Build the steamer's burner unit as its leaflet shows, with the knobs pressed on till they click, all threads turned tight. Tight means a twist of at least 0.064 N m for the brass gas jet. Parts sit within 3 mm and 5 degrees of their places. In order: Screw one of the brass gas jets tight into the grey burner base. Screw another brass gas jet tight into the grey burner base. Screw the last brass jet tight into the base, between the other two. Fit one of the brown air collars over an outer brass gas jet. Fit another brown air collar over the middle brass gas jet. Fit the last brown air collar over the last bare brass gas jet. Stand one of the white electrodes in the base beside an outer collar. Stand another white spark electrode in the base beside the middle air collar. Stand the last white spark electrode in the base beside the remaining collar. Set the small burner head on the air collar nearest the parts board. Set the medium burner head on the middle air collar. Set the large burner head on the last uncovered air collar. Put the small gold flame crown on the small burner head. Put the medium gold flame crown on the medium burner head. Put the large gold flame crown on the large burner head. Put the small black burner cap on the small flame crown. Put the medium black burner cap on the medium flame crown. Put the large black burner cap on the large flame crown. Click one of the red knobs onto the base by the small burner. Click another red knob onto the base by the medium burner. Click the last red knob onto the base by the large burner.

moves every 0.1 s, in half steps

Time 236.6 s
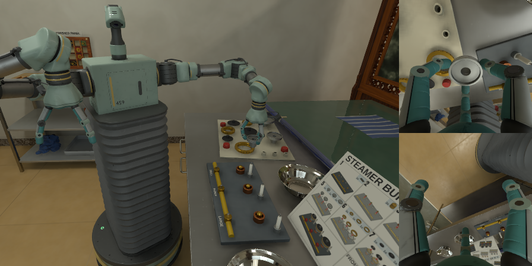C527 R409579406500600500583500556142t500418647i571541647m429541647e344545395 L566626490501600501528501404060t500539646i533481646m467481646e552561562

L414498359
L420500372
L429502387
L444506409
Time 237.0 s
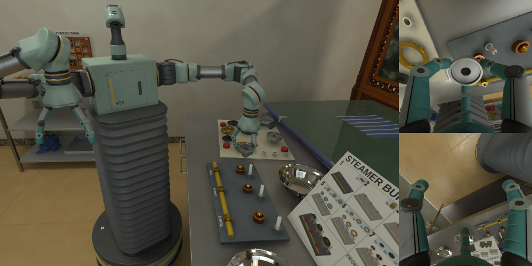C527 R409579406500600500583500556142t500418647i571541647m429541647e344545395 L554627470500600501528501404060t500539646i533481646m468481646e554560542

L457512432e498504426
L471512456e497500446
Le498502468
hold
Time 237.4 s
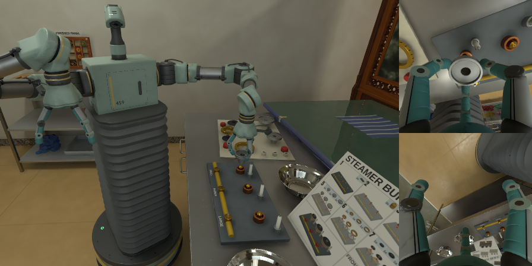C527 R409579406500600501583500556142t500418647i571541647m429541647e344545395 L549629463500600501528500404060t500539646i533481646m468481646e554561533

hold
hold
hold
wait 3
L502498504
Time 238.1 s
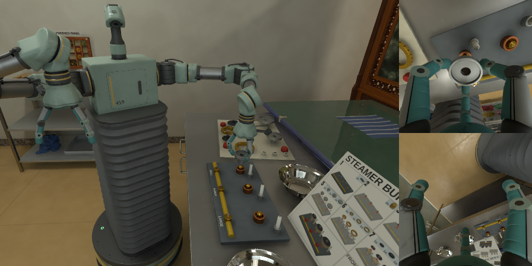C527 R409579406500600501583500556142t500418647i571541647m429541647e344544395 L549629463500600500528500404060t500539646i533481646m468481646e554561533

hold
hold
hold
hold
L496510502
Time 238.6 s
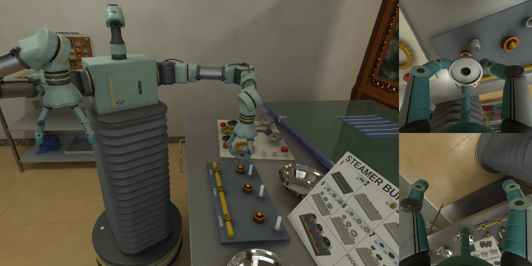C527 R409579406500600501583500556142t500418647i571541647m429541647e344544395 L550629463500600500528500404060t500539646i533481646m468481646e554561533

L496526502
L496534502
L499536503
L499532503
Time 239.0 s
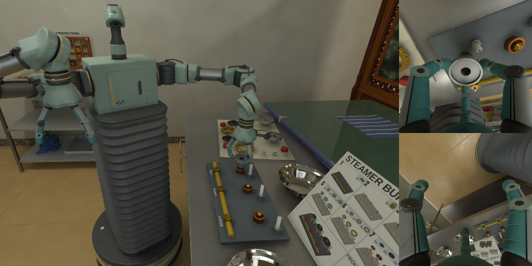C527 R409579406500600501583500556142t500418647i571541647m429541647e344544395 L549634463500600500528500404060t500539646i533481646m468481646e554564533

L499530503
L498520501
hold
hold
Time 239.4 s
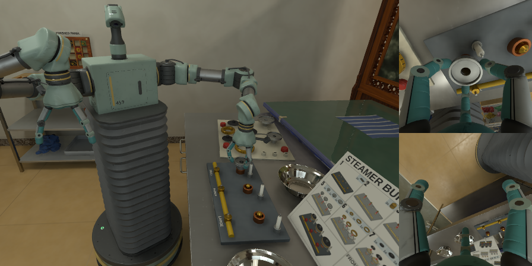C527 R409579406500600500583500556142t500418647i571541647m429541647e344544395 L549638463500600500528500404060t500539646i533481646m468481646e554566532

hold
Lt500493499i490507497m509506498
Lt500497499i496502499m503502499
L499496503t500501500i501500500m499500500
L499494503t500502500i502499500m498499500
Lt500503500i503499500m497498500
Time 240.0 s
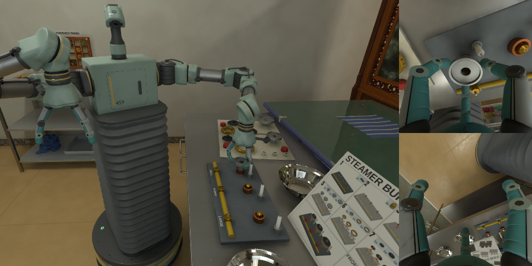C527 R409579406500600501583500556142t500418647i571541647m429541647e344544395 L549638463500600500528500404063t500540646i534480647m466480647e554566532

L498490501t500504500i504498500m497498500
L498468501t500512500i510494500m489494500
L500442504t500514500i513492500m487493500
L510410517i510494500
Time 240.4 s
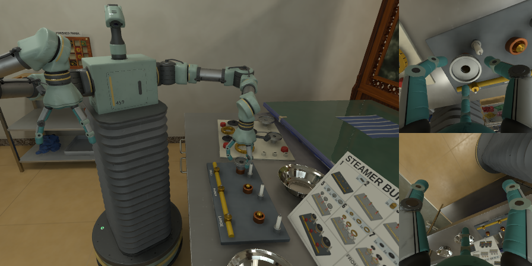C527 R409579406500600501583500556142t500418647i571541647m429541647e344544395 L549634463500600500528500404084t500551646i543475647m457476647e554564533

L524396537t500505500
L550414569
L574450600m499499500
L591486623
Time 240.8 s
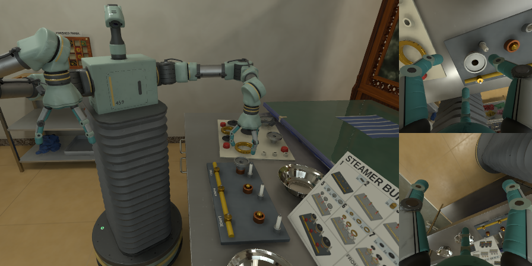C527 R409579406500600501583500556142t500418647i571541647m429541647e344544395 L556621471501600500528500404095t500556646i548472647m452473647e554558542

L600510632
L601520634
L601526634
L599526635
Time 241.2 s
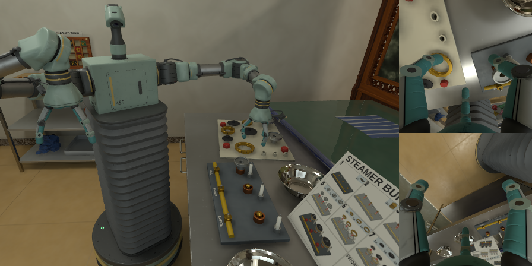C527 R409579406500600500583500556142t500418647i571541647m429541647e344544395 L572623491500600500528500404095t500556646i548472647m452472647e552559559

L599526635
L600526637
L599528635
L597526631
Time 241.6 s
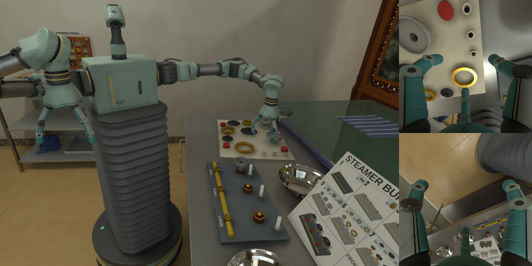C527 R409579406500600500583500556142t500418647i571541647m429541647e344544395 L588628512500600500528500404095t500556646i548472647m452472647e549562571

L591524623
L580520608
L568516592
L552512573
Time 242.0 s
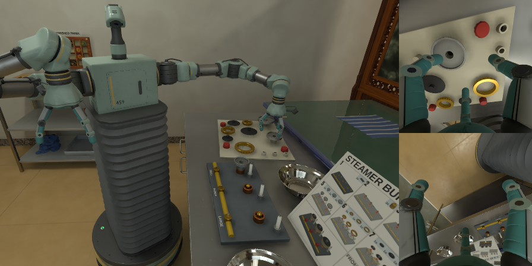C527 R409579406500600500583500556142t500418647i571541647m429541647e344544395 L601632530500600500528500404095t500556646i548472647m452472647e548564575

L536506554
L522502532
L510500517
hold
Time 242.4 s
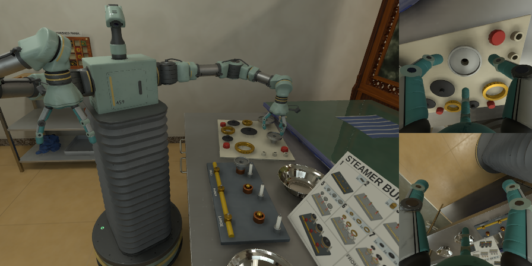C527 R409579406500600500583500556142t500418647i571541647m429541647e344544395 L607633536500600500528500404095t500556646i548472647m452472647e548564575

hold
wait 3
L496496500
L495494498
hold
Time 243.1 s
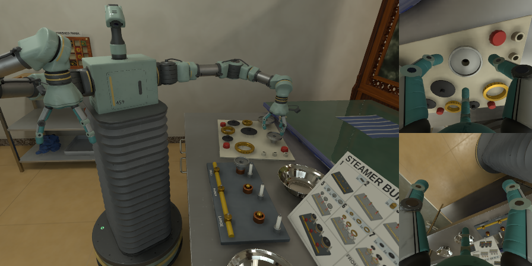C527 R409579406500600500583500556142t500418647i571541647m429541647e344544395 L607634536500600500528500404095t500556646i548472647m452472647e548564575

hold
hold
hold
L496520502
L496542502
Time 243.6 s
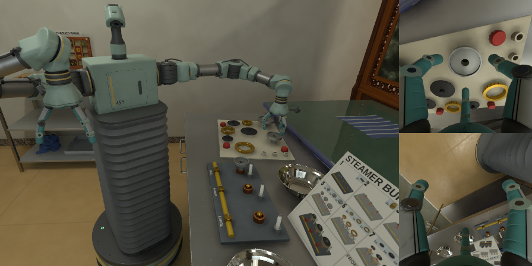C527 R409579406500600500583500556142t500418647i571541647m429541647e344544395 L606635536500600500528500404095t500556646i548472647m452472647e548564575

L496556502
L498554501
L497536499
hold
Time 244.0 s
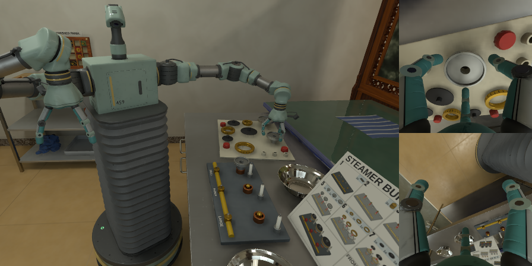C527 R409579406500600500583500556142t500418647i571541647m429541647e344544395 L607643536500600500528500404095t500556646i548472647m452472647e548566573

hold
hold
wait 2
Lt500491500i496502500m507504500
Lt500490500m509505500
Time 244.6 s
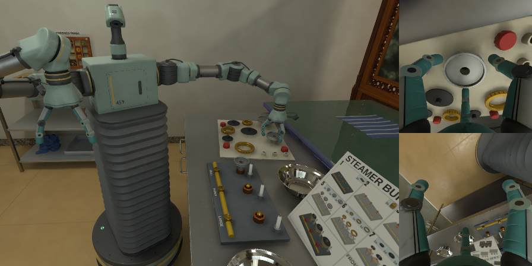C527 R409579406500600500583500556142t500418647i571541647m429541647e344544395 L606643536500600500528500404093t500554646i548473647m452473647e548566573

Lt500496500i496502500m504502500
Lt500496500i496503500m504502500
Li496503500
Li496503500
Li496502500m504502500
Lt500493499i490505499m510506499
Lt500489498i485508497m515509497
Lt500489498i485509497
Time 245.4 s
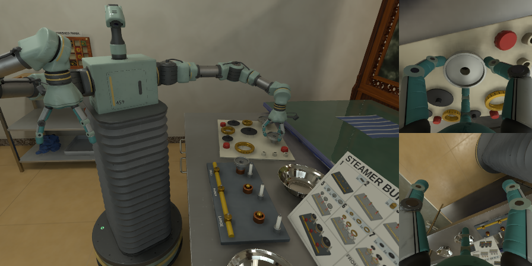C527 R409579406500600500583500556142t500418647i571541647m429541647e344544395 L606643536500600500528500404078t500546646i542476646m460477647e548566573

L496484502
L496462502
L496434497
L490412489
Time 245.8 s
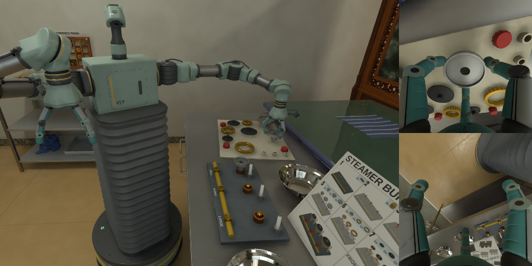C527 R409579406500600500583500556142t500418647i571541647m429541647e344544395 L606638536500600500528500404077t500546646i542476646m460477647e548566574

L477406460
Re504500500 L455416419e506474484
L435434380
L420452354
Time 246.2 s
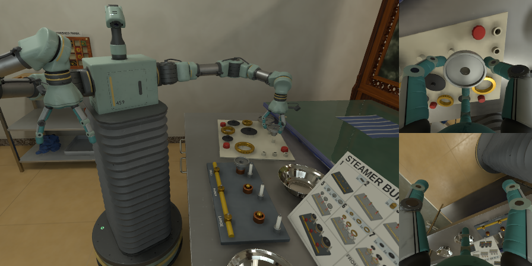C527 R409579406500600500583500556142t500418647i571541647m429541647e344545395 L600626524501600500528500404077t500546646i542476646m460477646e548562573

L415464343
L414472340
L412474340
L412476340
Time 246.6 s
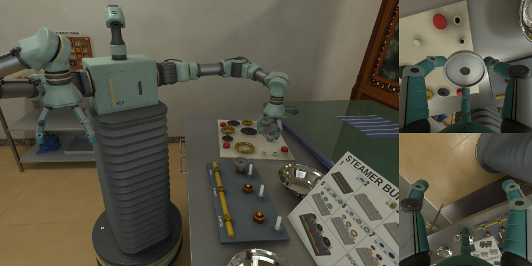C527 R409579406500600500583500556142t500418647i571541647m429541647e344544395 L587622499501600500528500404077t500546646i542476646m460477646e552559562

L412476340
L412476340
L411476339498500501500
L412476340
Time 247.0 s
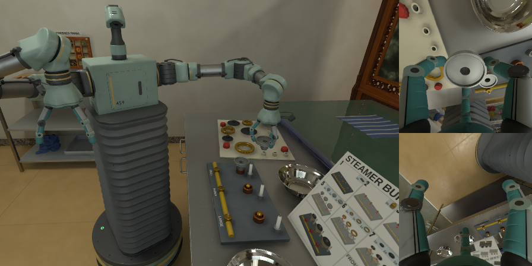C527 R409579406500600500583500556142t500418647i571541647m429541647e344544395 L576619477500600500528500404077t500546646i542476646m460477646e554557544

L412476340i487509498m514507497
L414476340
L414482341
L417492347
